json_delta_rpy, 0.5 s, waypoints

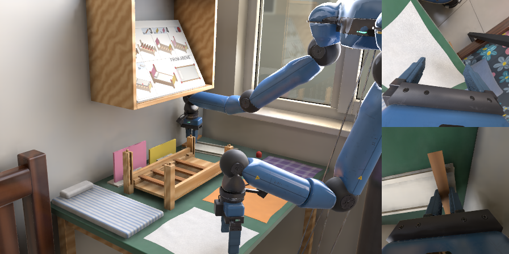R 498 -651 772, -6 -9 -99, 84 -54 0, 21. L 486 219 786, 0 0 -100, 0 100 0, 94. Base. Camera 706 1154 1399, -11 -95 -29, -99 10 2

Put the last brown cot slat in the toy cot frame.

{"right": {"position": {"x": -118.4, "y": 87.3, "z": 54.0}, "rotation": {"roll": -12.9, "pitch": -7.9, "yaw": 14.5}, "grip": 0.20}, "left": {"position": {"x": -0.2, "y": 0.1, "z": 0.1}}}
